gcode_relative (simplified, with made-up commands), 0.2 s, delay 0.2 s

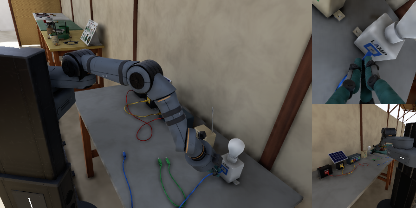R 1 -722 56, 37 -54 -76, 42 -63 65, 8. Base. Camera -637 -494 690, 87 6 -48, 10 -99 7

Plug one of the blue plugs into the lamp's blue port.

G91 G1 X7.2 Y-5.9 Z-0.1 A-0.3 B-0.4 C0.0 S0.0
